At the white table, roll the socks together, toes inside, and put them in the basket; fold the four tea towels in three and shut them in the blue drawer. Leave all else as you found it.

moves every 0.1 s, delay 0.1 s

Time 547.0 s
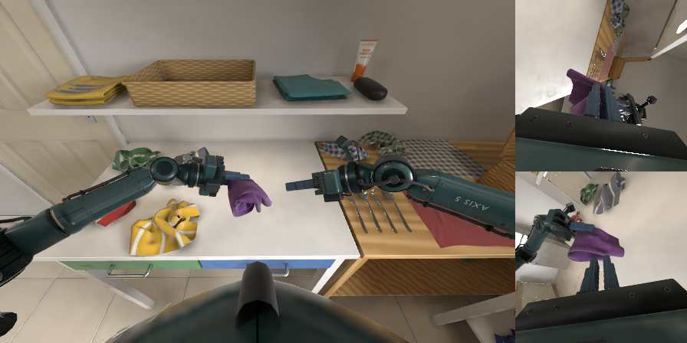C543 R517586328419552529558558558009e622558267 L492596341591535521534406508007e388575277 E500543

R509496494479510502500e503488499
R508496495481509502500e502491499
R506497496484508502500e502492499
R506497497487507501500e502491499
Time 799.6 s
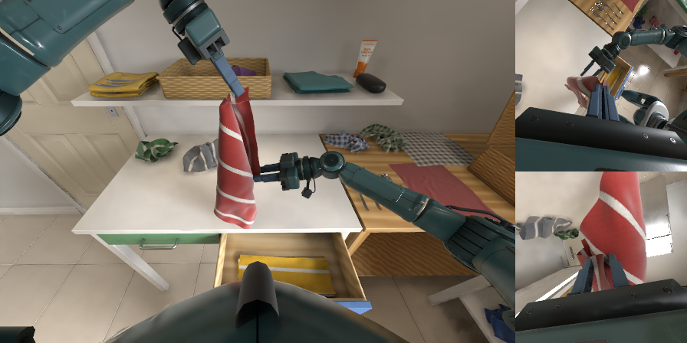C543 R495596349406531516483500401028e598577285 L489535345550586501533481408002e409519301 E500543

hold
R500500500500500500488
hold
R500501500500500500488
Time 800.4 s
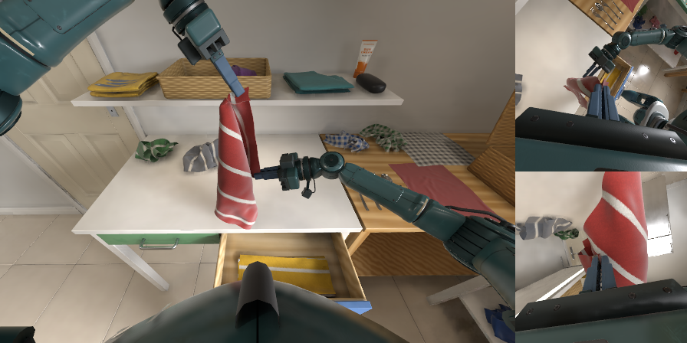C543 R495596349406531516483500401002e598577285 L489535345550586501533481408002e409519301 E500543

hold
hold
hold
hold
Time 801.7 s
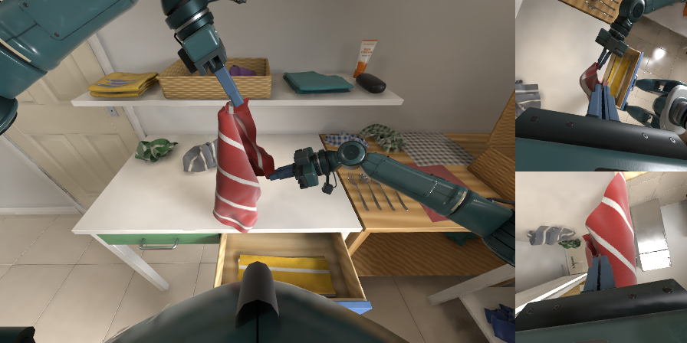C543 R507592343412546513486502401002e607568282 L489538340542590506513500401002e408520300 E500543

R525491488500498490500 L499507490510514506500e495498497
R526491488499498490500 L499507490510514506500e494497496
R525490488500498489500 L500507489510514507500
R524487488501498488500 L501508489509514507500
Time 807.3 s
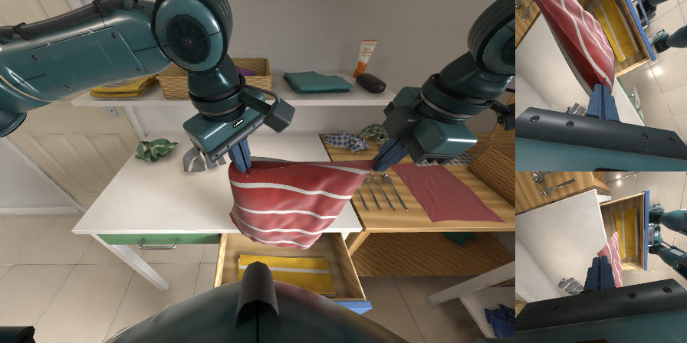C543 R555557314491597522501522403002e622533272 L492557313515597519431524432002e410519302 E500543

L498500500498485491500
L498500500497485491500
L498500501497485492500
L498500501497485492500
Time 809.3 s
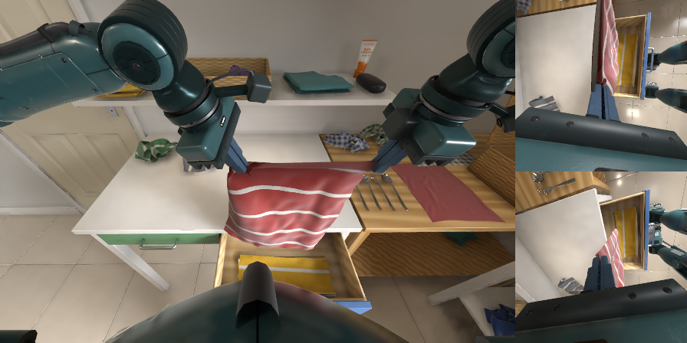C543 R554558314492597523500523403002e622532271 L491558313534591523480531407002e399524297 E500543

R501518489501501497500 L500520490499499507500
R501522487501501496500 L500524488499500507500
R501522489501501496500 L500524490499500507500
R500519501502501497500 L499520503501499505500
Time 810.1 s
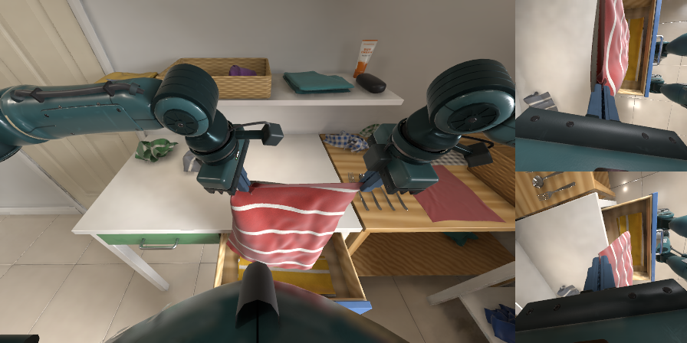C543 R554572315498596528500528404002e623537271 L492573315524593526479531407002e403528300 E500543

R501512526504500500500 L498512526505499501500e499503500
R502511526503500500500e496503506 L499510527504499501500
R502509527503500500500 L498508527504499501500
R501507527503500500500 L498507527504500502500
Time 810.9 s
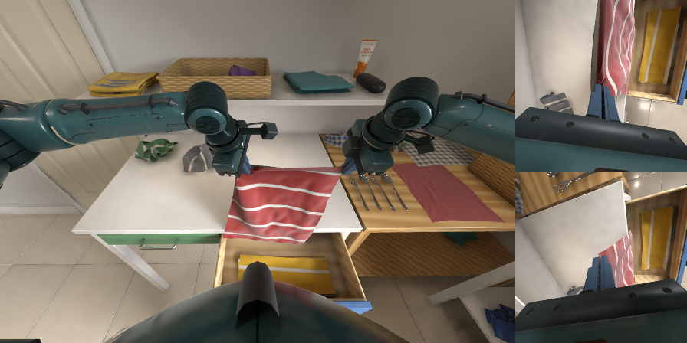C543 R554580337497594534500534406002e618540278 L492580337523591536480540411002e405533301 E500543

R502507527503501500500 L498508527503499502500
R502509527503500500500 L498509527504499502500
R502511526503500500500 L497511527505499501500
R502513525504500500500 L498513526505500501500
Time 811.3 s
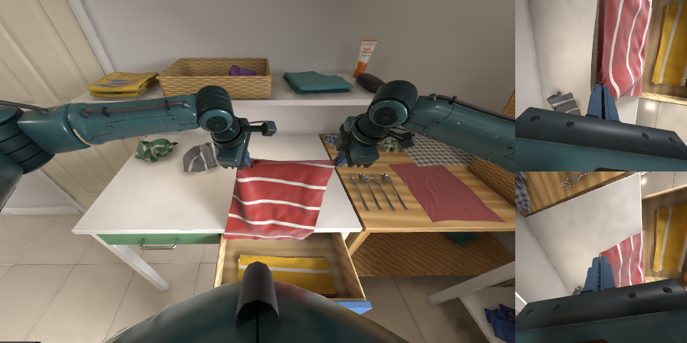C543 R554583348496593538500538407002e615542282 L491584348522589540480544412002e407535303 E500543

R502514524505500500500 L498514525505499501500
R503515524504501500500e494505506 L497514525505499501500
R502515525504501500500e493504507 L497514525505499501500
R502515525504500499500e493505507 L497514525505499501500
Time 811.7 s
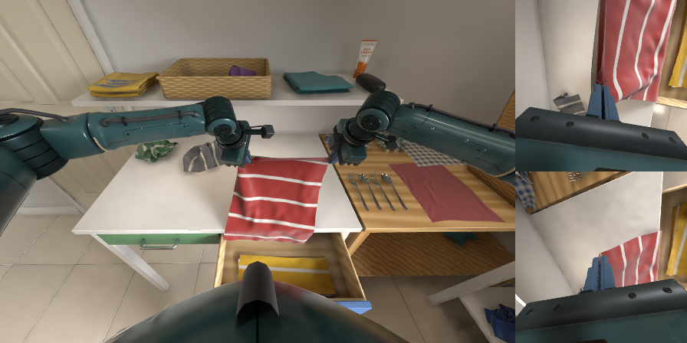C543 R553589358496590542499543409002e613545285 L491590358521586545481549415002e409539304 E500543

R503515524504500499500e493505507 L497515525505499501500
R503514524505500500500e493507506 L497515525505499501500
R503514525505501500500 L497514525505499501500
R503515524505501500500 L497515525505499502500
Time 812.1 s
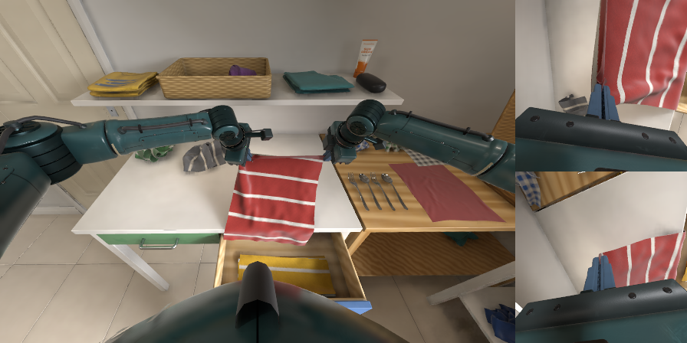C543 R553595368495588548500548412002e609547288 L491596367521583551481555418002e412542305 E500543

R503516523504501500500 L497517525505499502500
R503517523504500499500 L497517524505499501500
R503518523504500499500 L496517523505499501500
R503518522504501500500 L496517523505499502500e512507503
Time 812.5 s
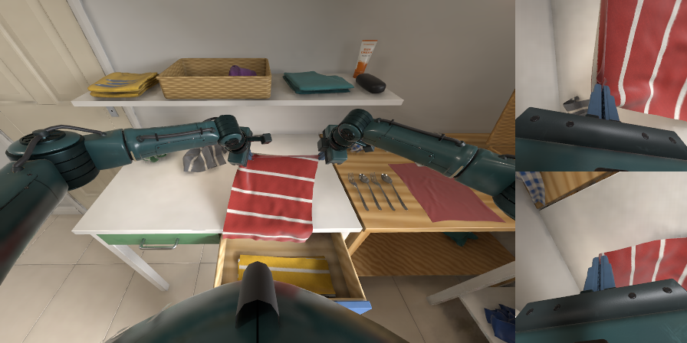C543 R553601378495585552500552415002e605551291 L491602377521580556481560422002e416547306 E500543

R504517522504501500500 L496517523504499502500
R504517521504500500500 L496516523504499502500
R504515520504500499500 L496516521504499502500
R504512515503501499500 L496513516504498502500
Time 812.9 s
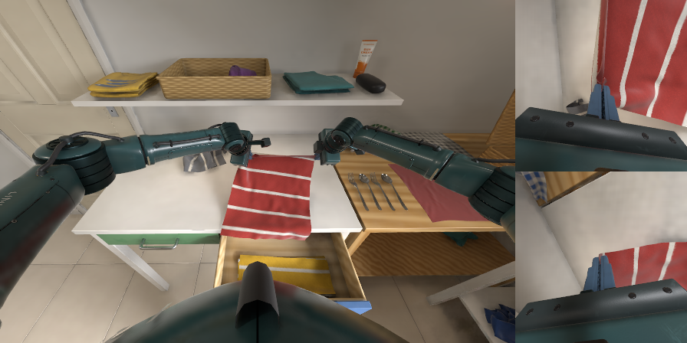C543 R553608387494582557499557418002e600555294 L491609386519577560481563425002e422550307 E500543

R504508510502501499500 L496507511
R504504505 L496503506502499501500
hold
R504500501501501500500
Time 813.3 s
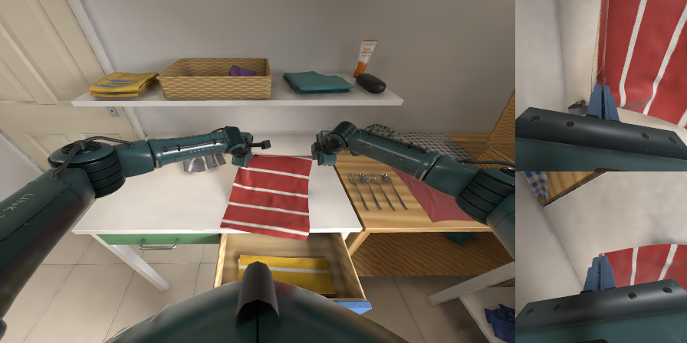C543 R553611390494581558499558419002e597557295 L491612389519575563482566427002e425553307 E500543

hold
hold
hold
hold
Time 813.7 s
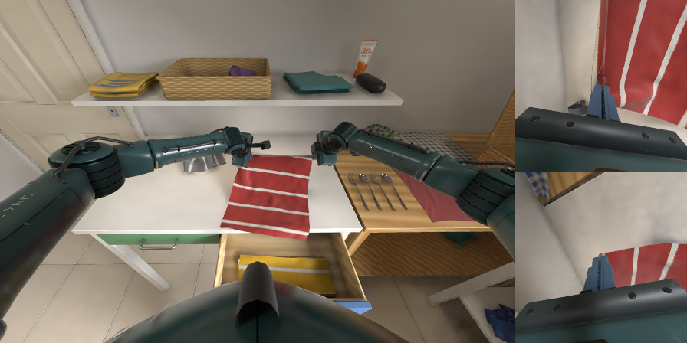C543 R553611390494580559499559419002e597557295 L491612389519575563482566427002e425553307 E500543

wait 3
R505503501501502499500 L497503503500500502500
R505506503502503498500 L497506505501501502500
R504511507503505498500 L497510508501502503500
R504514510504508498500 L497514511502503504500
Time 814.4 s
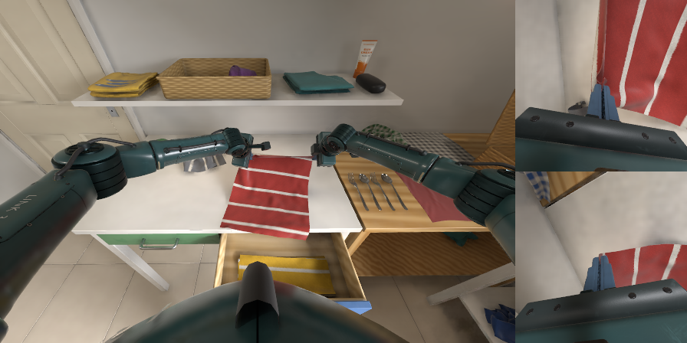C543 R553613391496579561498561420002e597558295 L491614391519575563480566428002e426553307 E500543

R504516511505509497500 L498516513502504505500
R504517510506509497500 L498517512502504506500
R503513502504507497500 L497515508501506508500
R501508493503505498500 L496512503500509510500
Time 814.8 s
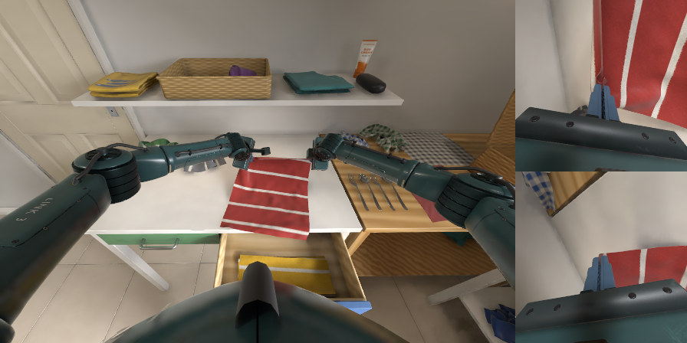C543 R553619395505575566491566425002e592562297 L492620395518575563471566430002e431556307 E500543

R500503487502504498500 L495509498498510511500
R499502483e509499495 L494509496497511512500
R498500482500502499500 L494509496497511513500
R498500482501502499500 L494508496497511513500
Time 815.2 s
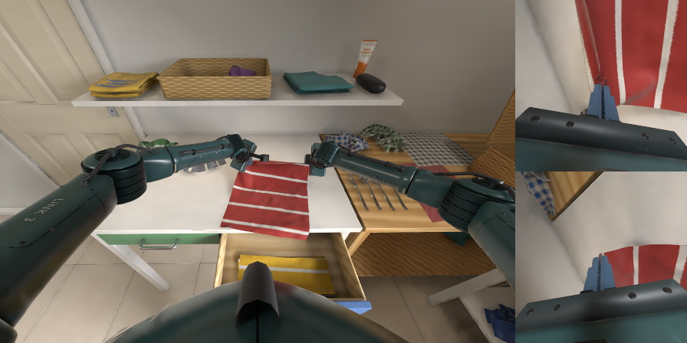C543 R552620390509574567489568427002e593563296 L490624394516579558452558434002e434557308 E500543

R499503483 L495507494497511513500
R499504484501502499500 L495506493497512512500
R499506484 L494506491496512511500
R499507484501501499500 L494505490496513511500
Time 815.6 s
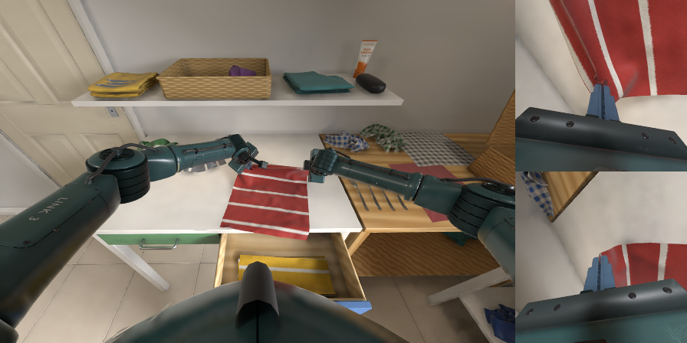C543 R550621383511573568488569428002e596564294 L489627391513584553433546442002e436557308 E500543

R499507485 L494504489496513511500
R499507485501500499500 L494504488496513511500e498493502
R499508485 L494504488496513511500
R499508485501501499500 L494504489496513510500
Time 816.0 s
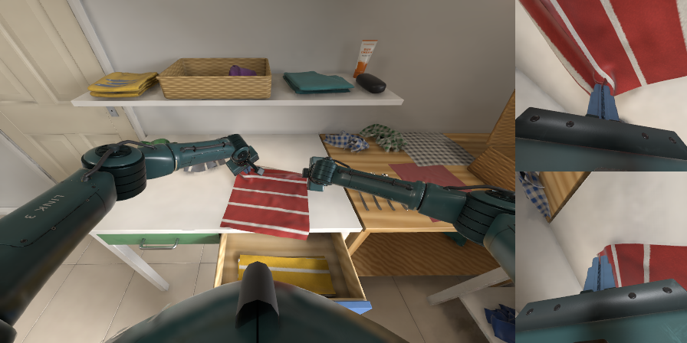C543 R549624376511572569489570429002e598566291 L488629386509588546418533454002e435555308 E500543

R499509485 L494505488496513510500
R499510485501500500500 L494507488496513509500
R499513485502500500500 L495509487495513508500
R499515485 L495510486495513507500
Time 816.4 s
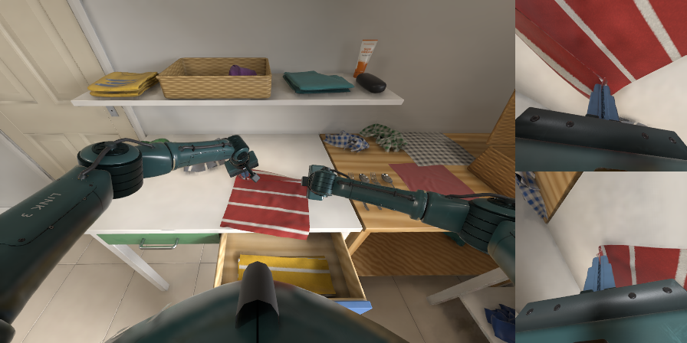C543 R548627370511571570489571430002e600568289 L486631381506592539407520468002e434554308 E500543

R498516485501501499500 L495511486495513507500
R498516486501501499500e500506496 L495512487495512506500
R498515486502500499500 L495512487496512506500
R499514487 L495510488496512506500
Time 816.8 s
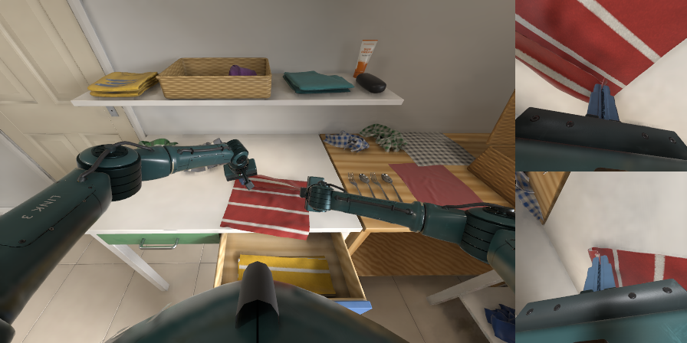C543 R547634364512569571489572432002e600572287 L485636375505595532402511484002e433555308 E500543

R499511490501500500500 L496508490497509505500
R500507494 L497505494498505503500
L497503498499503502500
R501502499
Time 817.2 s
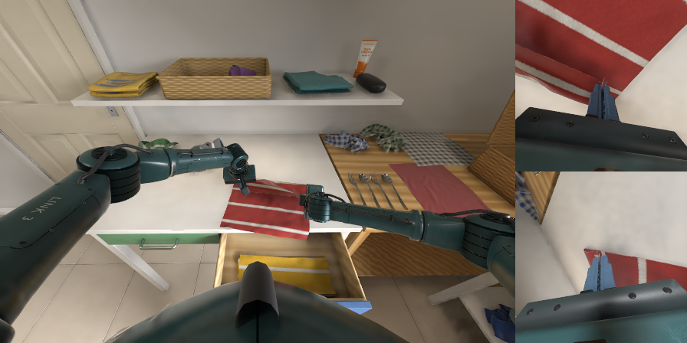C543 R546638361512568572490573433002e600574285 L484638371504596528400505495002e432556308 E500543

hold
hold
hold
R501500498 L499501499499501501500
R501500496 L499501497499502501500
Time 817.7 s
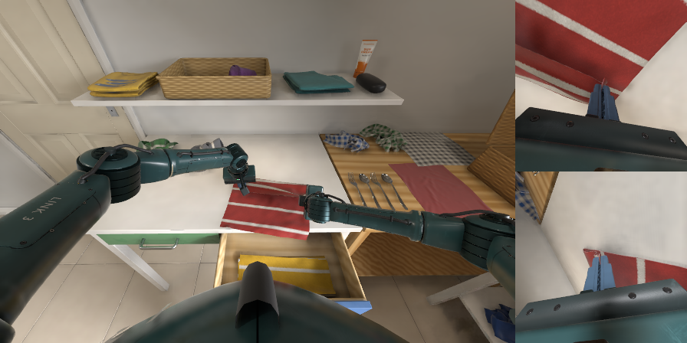C543 R546638361512568572490573433002e600575285 L484638371504596527400505496002e432556308 E500543

R500501494 L499502494498504502500
R499501492 L500502492497506502500
R498501491 L500502490496507502500
R498501491 L501503490496506502500
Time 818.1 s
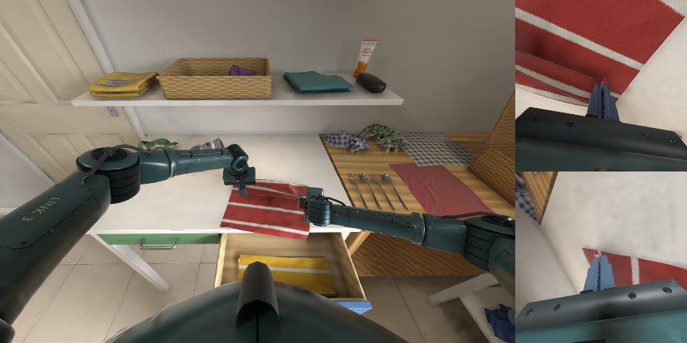C543 R545638358512568572489573433002e601575284 L484639369503597523400503502002e432556308 E500543

R498502493 L503506493
R499502496 L505508497
R500502499 L504506499500501500500
L503504500
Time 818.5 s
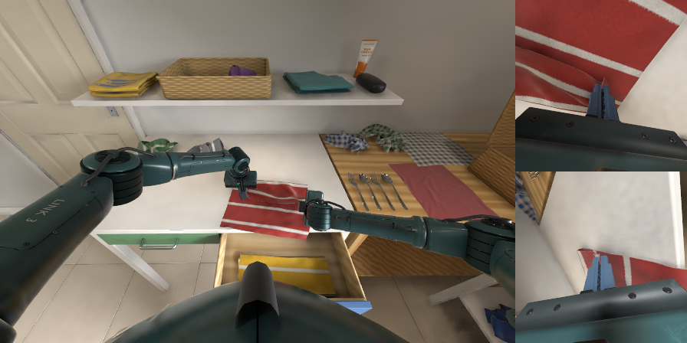C543 R545639355512568572490573432002e601576283 L485642366503598520400502506002e433557307 E500543

hold
hold
hold
hold
R499500500500500501510 L499503499500500500510
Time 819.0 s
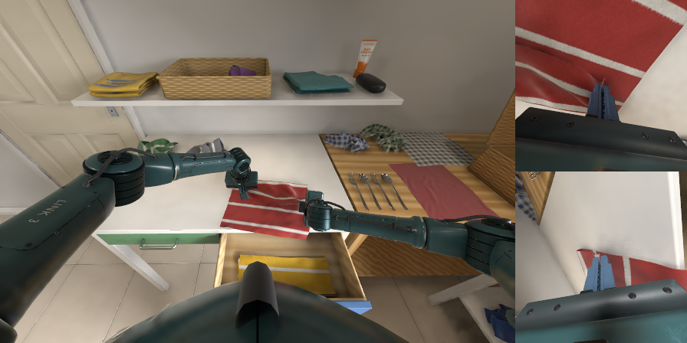C543 R545639356512568572490573432002e601576283 L486642366503598521400502507002e433558307 E500543

R499500500500500501513 L498503499499500500512
R499500500 L497503500
R498500500 L497502500500499500512
R498500497 L496502500
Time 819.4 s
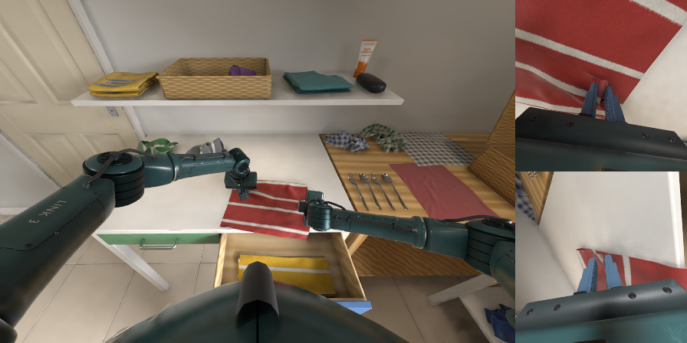C543 R545639355512568572489573432015e601576283 L485643366503598520400502507014e433558307 E500543

R499501494 L494501501500500500515
R499501492 L493500501e495496500
R499501492 L493500501500500500513
R498501492500499500500 L493500502
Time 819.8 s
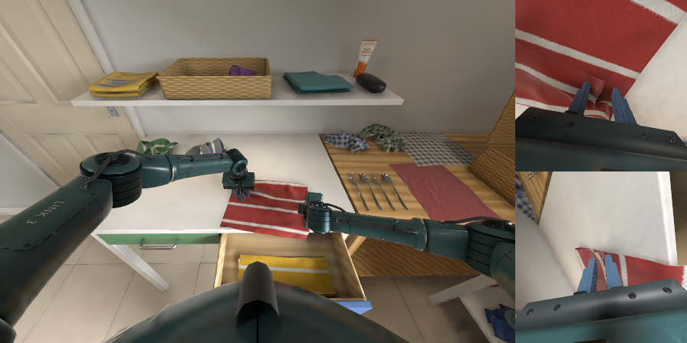C543 R544639353512568572489573433015e601576282 L482643366503598520400502506038e432558307 E500543

R499502493 L493500502500500500505
R499501495 L495500501
R499500497
L499500500
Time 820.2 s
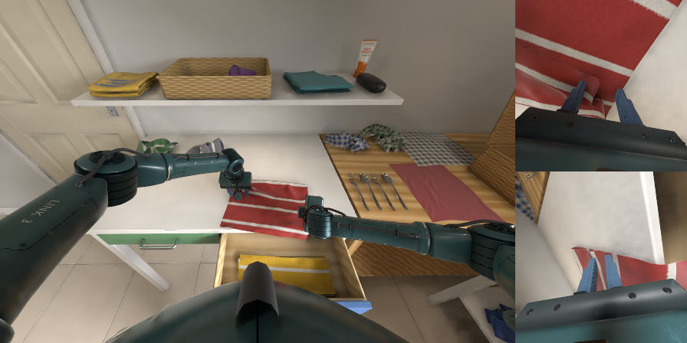C543 R543640351511568572489573432015e602577281 L480643367503598520400502506052e430558307 E500543

hold
hold
hold
R500500497501500500503 L500500500500500500497
R499500494502499500506
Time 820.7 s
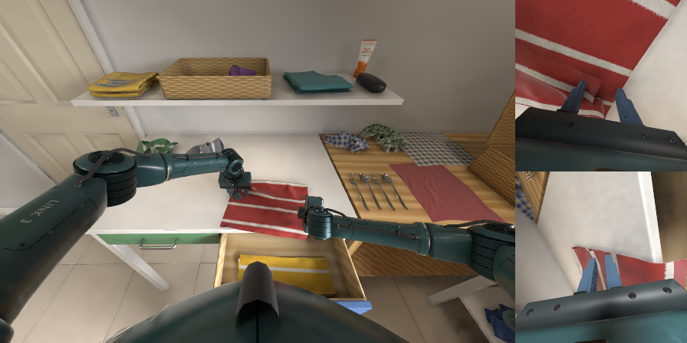C543 R543639350511568572489573432015e602577281 L480643367503598520400502506052e430558307 E500543

R498500489502498500500 L501499499500500500490
R497499485503498500505 L501499499500500500482
R497499481504497500500 L501499499
R497499480504497500504e506500493 L501499499500500500490
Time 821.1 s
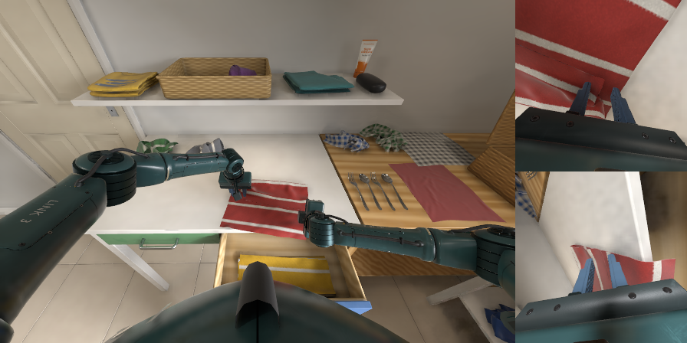C543 R542639346510566575491575435026e603578279 L480643367503598520400502506032e430557307 E500543

R497499480504497499500 L502499499
R496499481504497499505 L502499500500500500489
R497500481504497499500 L502500499
R497501480503497500504 L502499499500500500494
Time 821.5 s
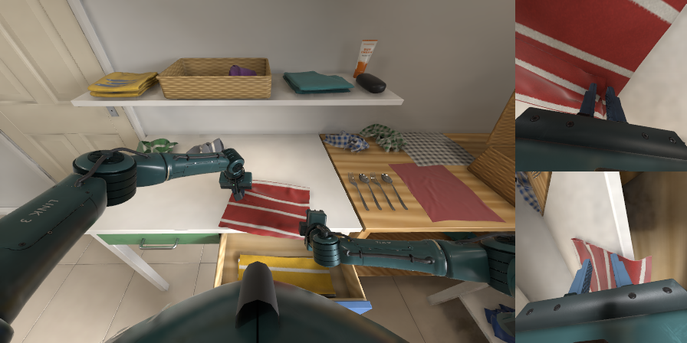C543 R541638338506561579494579439034e606579276 L481643366503598520400502506013e430557307 E500543

R497501480503496500500
R497500482504497499500 L501499500500500500495
R498499487503498499500 L501500499
R498500492
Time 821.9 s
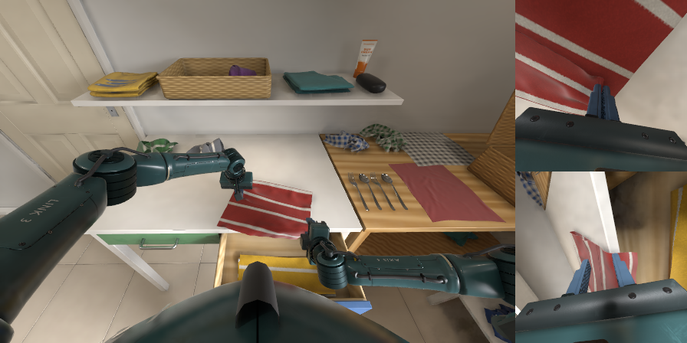C543 R540638330503557582498582443038e608580272 L481642366503598520400502506002e430557307 E500543

R499500497501499500500
hold
R500500500
hold
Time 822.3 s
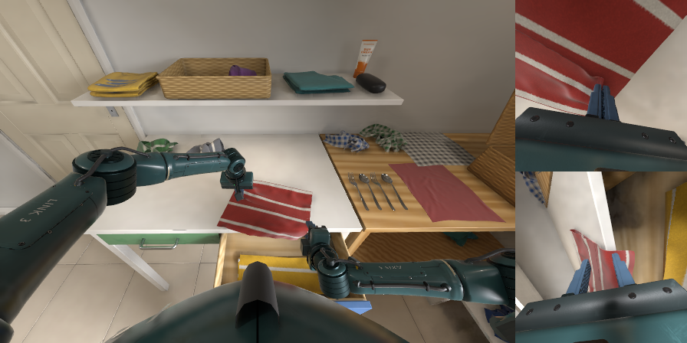C543 R539638328502555583499583445038e608581271 L481642366503598520400502506002e430557307 E500543

hold
hold
L500500500502500502500
L500498501504500504500
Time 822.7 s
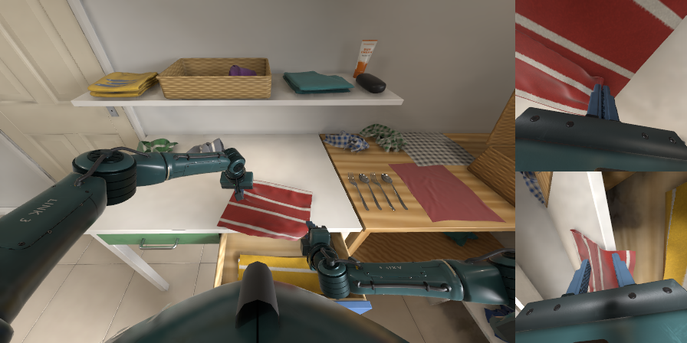C543 R539638328502555583499583445038e608581271 L481642366503598520400502506002e430557307 E500543

L500495501507499508500
L501493501509499512500
L502490501511499514500
L502489502512498515500
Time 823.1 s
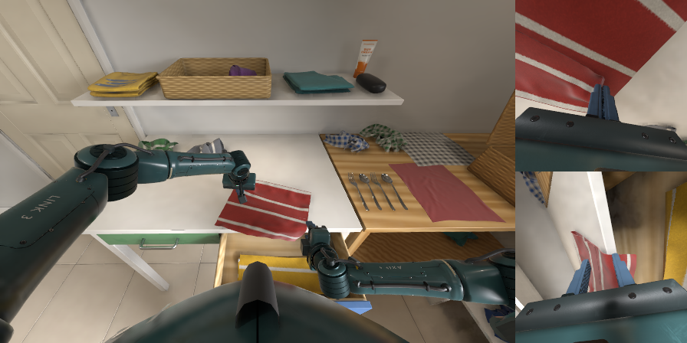C543 R540638328502555583499583445038e608581271 L482640366493595529401491505002e432554308 E500543

L501492501510497516500
L502494501508497517500
L502495501507497518500
L502495500507497518500
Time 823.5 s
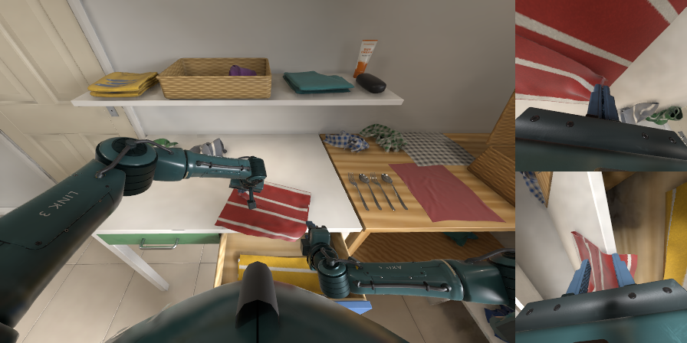C543 R540638328502555583499583445038e608581271 L482637367471586542405469499002e442552309 E500543

L501495500507497517500
L501496501506497516500
L501497501505498512500
L501498500503499508500
